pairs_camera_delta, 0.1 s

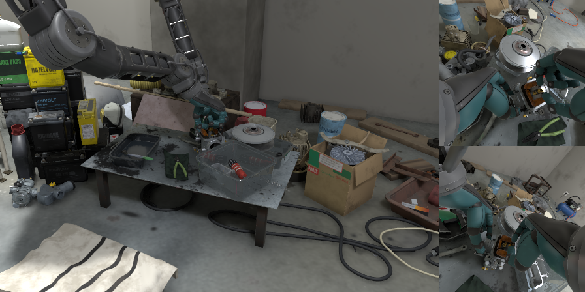R -26 -47 1257, -2 89 46, 98 -7 19, 4, tips 18 33 106, 18 61 108, 6 43 74, -10 40 66. L -41 -35 1323, -26 91 -32, -87 -37 -32, 17, tips 15 -24 125, 15 -69 125, 7 -43 68, -10 -41 61. Base. Camera 639, 2 -89 -46

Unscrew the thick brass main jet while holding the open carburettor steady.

R: position x=-2 y=-1 z=+1 rotation rx=-0.6 ry=+20.3 rz=+9.8 grip=-1 thumb thumb_x=+0 thumb_y=+0 thumb_z=+0 index index_x=+0 index_y=+0 index_z=+0 middle middle_x=+0 middle_y=+1 middle_z=+0 ring ring_x=+0 ring_y=+0 ring_z=+0 | L: position x=+0 y=+0 z=+1 rotation rx=+0.0 ry=+0.0 rz=-0.1 grip=-15 thumb thumb_x=-1 thumb_y=-4 thumb_z=-1 index index_x=+0 index_y=+3 index_z=+0 middle middle_x=+0 middle_y=+0 middle_z=+0 ring ring_x=+0 ring_y=+0 ring_z=+0 | base forward=+0 left=+0 turn_left=+0.0
